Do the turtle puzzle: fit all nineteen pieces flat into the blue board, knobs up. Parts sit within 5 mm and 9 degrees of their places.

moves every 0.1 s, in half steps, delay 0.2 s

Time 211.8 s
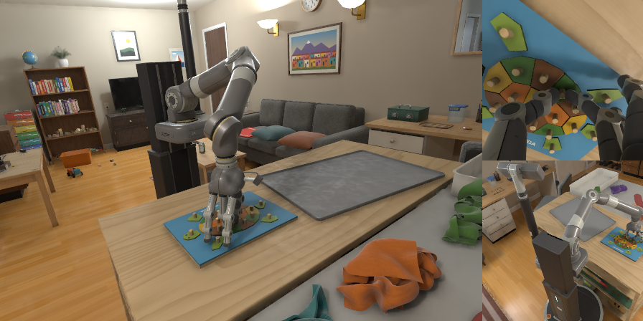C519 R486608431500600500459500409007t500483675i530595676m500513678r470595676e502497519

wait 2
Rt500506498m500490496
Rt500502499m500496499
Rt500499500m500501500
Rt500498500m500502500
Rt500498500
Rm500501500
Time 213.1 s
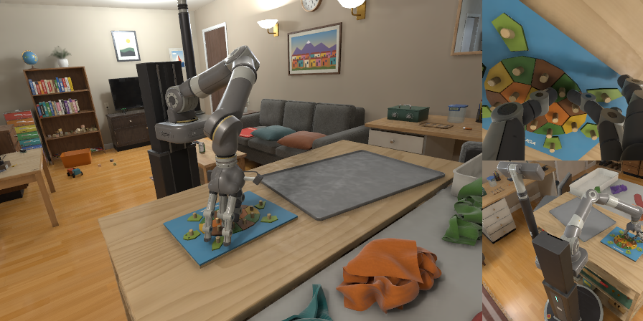C519 R486606431500600500459500409016t500479675i530595676m500518678r470595676e502497519

R501440508i500516489r500516489e499472518
R503446514i500514490r500514490
R504432522t500499500i500511492r500511492
R502410530t500496500i500506495m500503500
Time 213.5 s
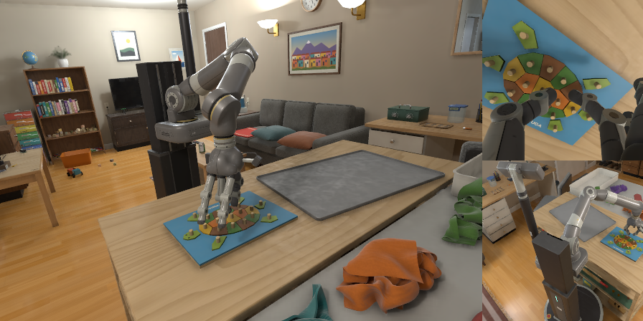C519 R486593432500600499459500409018t500478675i530616664m500520678r470616664e502490523

R503402534r500502498
R503408532t500496500m500504500e489450541
R504426524t500495500m500505500r500502498e493464533
R503446518r500503497e492474521
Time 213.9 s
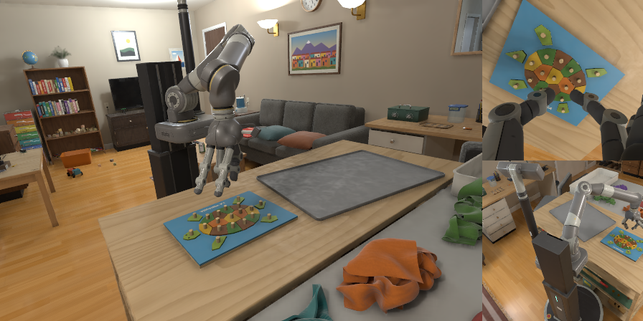C519 R487573438501600499459499409024t500475676i530624658m500522678r470623659e500477532

R501472510
hold
Rr500504496
hold
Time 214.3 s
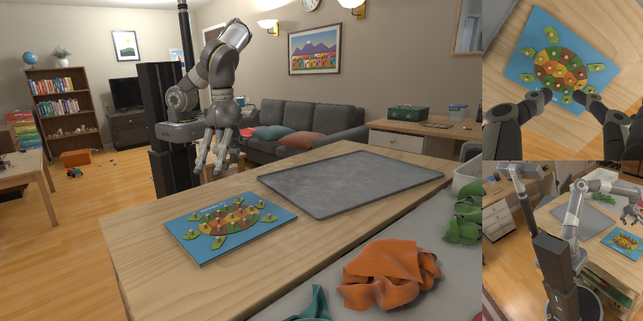C519 R487563442500600499459499409032t500471676i530624657m500527678r470622659e498471538

hold
hold
hold
hold
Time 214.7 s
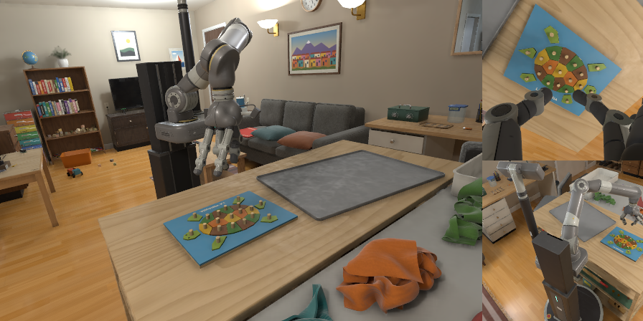C519 R487564442500600500459500409033t500471676i530624657m500527678r470622659e498471537

hold
hold
hold
hold
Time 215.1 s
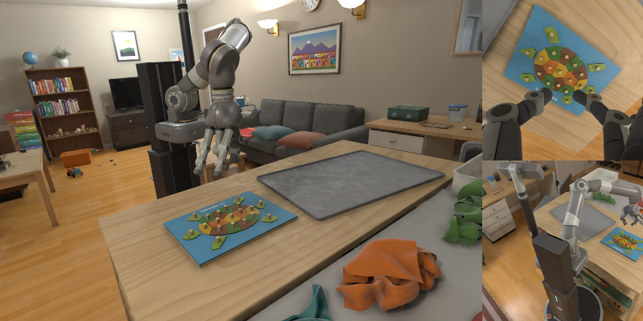C519 R488564442500600500459500409033t500471676i530624657m500527678r470622659e498471537

done
